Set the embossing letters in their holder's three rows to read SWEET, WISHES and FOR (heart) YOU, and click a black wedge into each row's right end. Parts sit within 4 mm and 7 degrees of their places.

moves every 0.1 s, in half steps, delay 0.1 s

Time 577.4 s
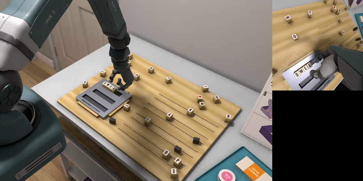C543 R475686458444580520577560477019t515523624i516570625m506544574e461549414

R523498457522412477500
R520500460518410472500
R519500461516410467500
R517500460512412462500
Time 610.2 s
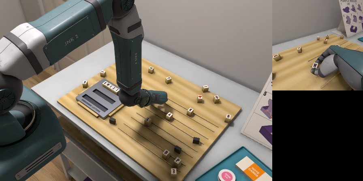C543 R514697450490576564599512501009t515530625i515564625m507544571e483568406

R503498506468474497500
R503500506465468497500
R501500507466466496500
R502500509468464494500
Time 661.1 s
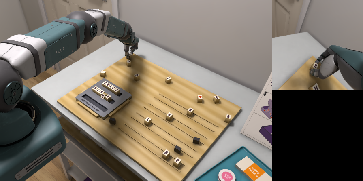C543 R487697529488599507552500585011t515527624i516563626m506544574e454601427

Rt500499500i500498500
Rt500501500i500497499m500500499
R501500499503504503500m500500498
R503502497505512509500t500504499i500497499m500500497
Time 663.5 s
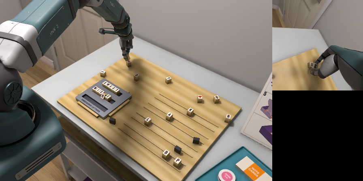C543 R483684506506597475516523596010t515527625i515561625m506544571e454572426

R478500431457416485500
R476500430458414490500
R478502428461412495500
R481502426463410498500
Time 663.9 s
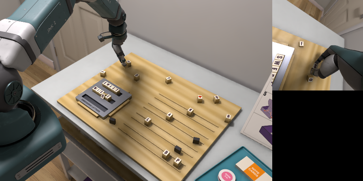C543 R479684491536585462461551577010t515527625i515561625m506544571e452568426

R481500423463410504500
R481500423466410510500
R481500423468412516500
R482500421469412520500
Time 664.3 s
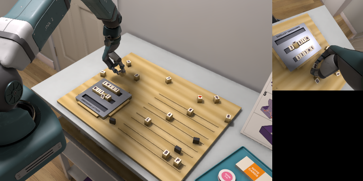C543 R476684474554579473423560522010t515527625i515561625m506544571e450564425

R484498420472412526500
R487496417472414531500
R488496419473416538500
R488500419475418544500
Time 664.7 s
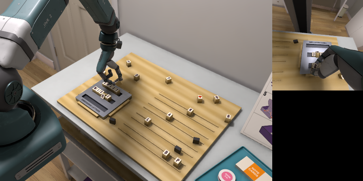C543 R473683458547588491418540458010t515527625i515561625m506544571e451560423

R489506429481432542500
R492512453487456531500
R495520474492476518500
R498526489497490508500
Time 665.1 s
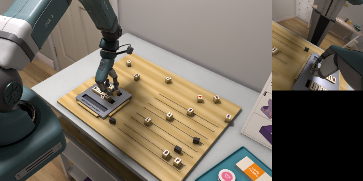C543 R471686447527596496433516427010t515527625i515561625m506544571e454561423

R499528496
R500524500499500501500
R500516500
R500506500
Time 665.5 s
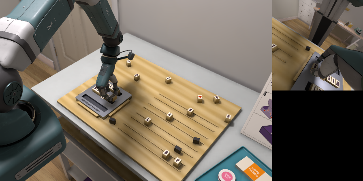C543 R471691446526596495434514426010t515527625i515561625m506544571e454565424

hold
hold
hold
hold
R493504504499502499500
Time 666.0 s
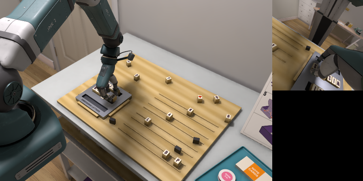C543 R471691446526596495434514426010t515527625i515561625m506544571e454565424

R486508505496504496500
R486512502496504496500
R492512500496502498500
R498512504489502502500
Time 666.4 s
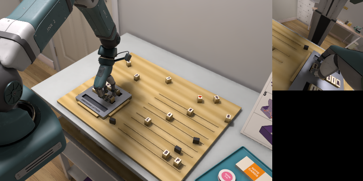C543 R468693447528596492432514428010t515527625i515561625m506544571e452568425

R501512510478502506500
R494514517477500505500
R485512519483500502500
R488506514492500500500
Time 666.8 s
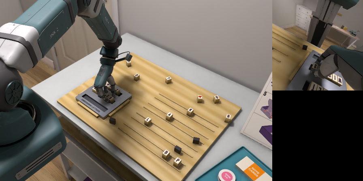C543 R466696449525594478432501427010t515527625i515561625m506544571e451581428

R496502504497500500500
hold
hold
Ri500498500
Rt500501500i500499500
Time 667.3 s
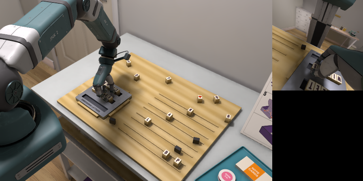C543 R466696450525594476432500427010t516527625i515561625m506544571e451582429

Rt500499500i500501500
Rt500497500i500503500
Rt500495500i500506500
Rt500494500i500509500m500500502
Rt500497500i500507500
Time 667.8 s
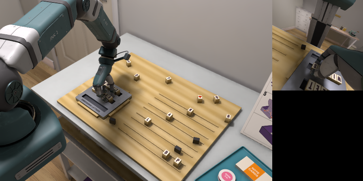C543 R466696450525594477432500427016t516524625i516565626m506544571e451582429

Rm500500502
R500496500t500501500m500500502
R500478500
R500460500499502499500t500502500
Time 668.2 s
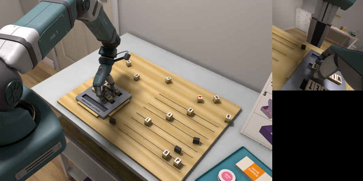C543 R466695450525594476432500427020t516522625i516570626m506544573e451581428

R497458506502508493500i500499500
R495466513504514483500
R492480524508528471500
R490492534512540459500
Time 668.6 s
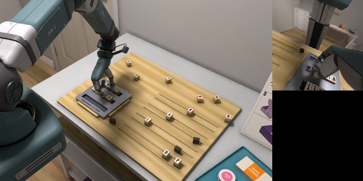C543 R465687452532592476426508433019t516523625i516570626m506544574e449573428

R488498543516554453500
R488502549521566451500
R488502549523572454500
R491502549526576457500
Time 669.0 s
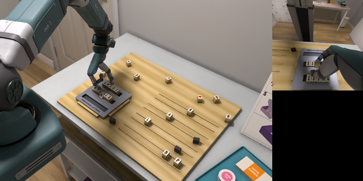C543 R463686461551580469414543471018t516523625i516570626m506544574e445570428

R494502549527578464500
R494502549528580469500
R496500549531582474500
R497500547531582480500
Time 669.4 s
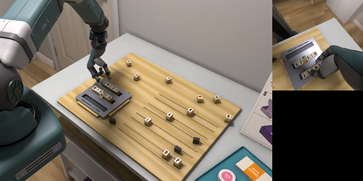C543 R461687472548575454429564531018t516523625i516570626m506544574e443568428

R497500547530584486500
R497498547532584490500
R498498545534584496500
R497498541535584500500
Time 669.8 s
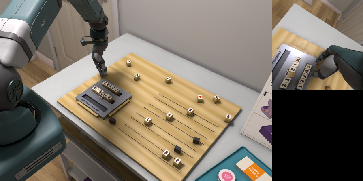C543 R459687482524583449471556577018t516523625i516570626m506544574e444564427

R497498541537584504500
R495500539536580510500
R496504534532566511500
R498510524526550511500
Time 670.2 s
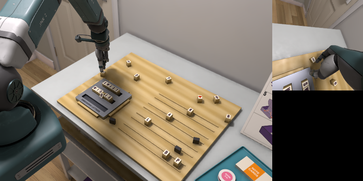C543 R457687491493594467522534592018t516523625i516570626m506544574e444561426

R498514513515530508500
R498514504507514505500
R500514503
R500516500
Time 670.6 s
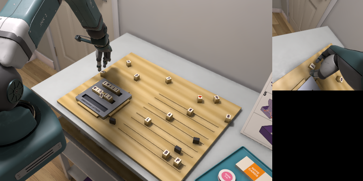C543 R456690494483596479538526589018t516523625i516570626m506544574e444563426

R501512499
hold
hold
hold
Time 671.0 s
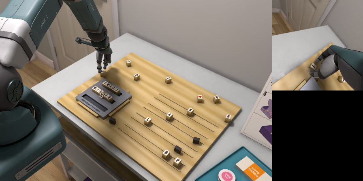C543 R456692494483596479538526589018t516523625i516570626m506544574e444564427

hold
R500508500
R500516503500498500500
R500520503
R500522500
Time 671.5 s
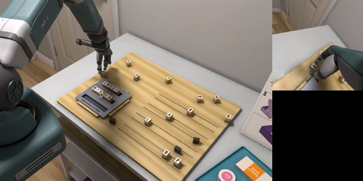C543 R456695495483596479538526589018t516523625i516570626m506544574e445566427

R501518499
R500510500
R500504500
hold
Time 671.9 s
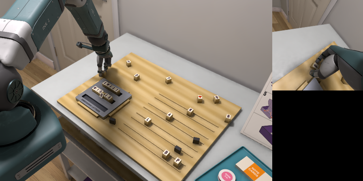C543 R456697495483596479538526589018t516523625i516570626m506544574e445568428

hold
Rt499506500i499494500
hold
Rt500506500i500494500
Rt500506500i501493500
Rt500505500i501494500
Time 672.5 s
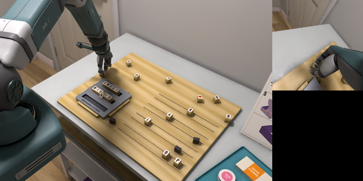C543 R456697495483596479538526589009t515529625i515564626m507544574e445568428

Rt500503500
Rt500504498i500495498m500500499
Rt501505498m500500497
R500492500
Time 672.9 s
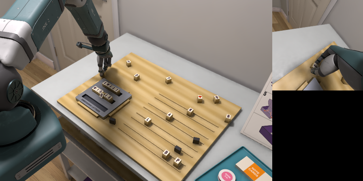C543 R456697495483596479538526589007t515531625i515561626m507544573e445568428

R500478500m500500497
R500460497500502500500t500504499m500500497
R499448493500506503500
R498450486501518507500
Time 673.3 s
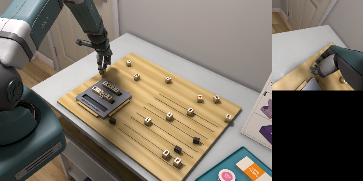C543 R456691494483596479539526589007t515531624i515561626m507544570e444562426

R495464474501532513500
R493480460499548520500
R490490447499566525500
R487496436500578530500
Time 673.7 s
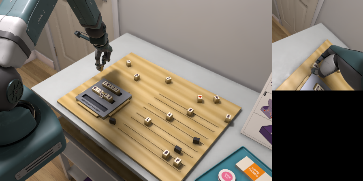C543 R454684488467594487559531574007t515531624i515561626m507544569e444553422

R486500431500580530500
R483500431502582528500
R482500430500582527500
R481500428499582528500
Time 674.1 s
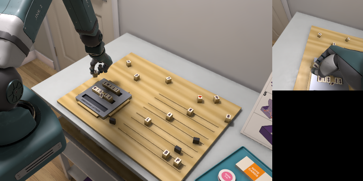C543 R450684474448584515583546530007t515531624i515561626m507544569e444546419

R481500428497582527500
R479502430499582525500
R478504431498580524500
R480510442498566518500
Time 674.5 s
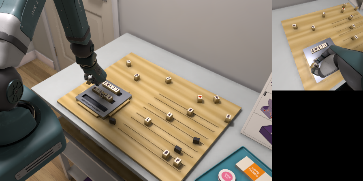C543 R446684460452574547575563479007t515531624i515561626m507544569e442542417

R488516463498542513500
R494522481498522507500
R499528493
R499530499500502500500
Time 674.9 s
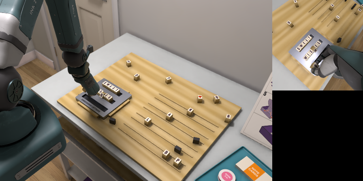C543 R444687453461571559561568459007t515531624i515561626m507544569e441545419

R500524500
R500516500
R501506499500500500500
hold
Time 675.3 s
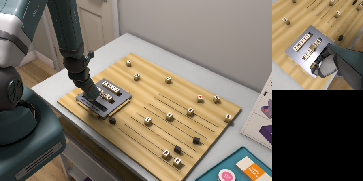C543 R444692453461571559561568459007t515531624i515561626m507544569e441549421

hold
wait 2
R497502503
R494506503
R493510501
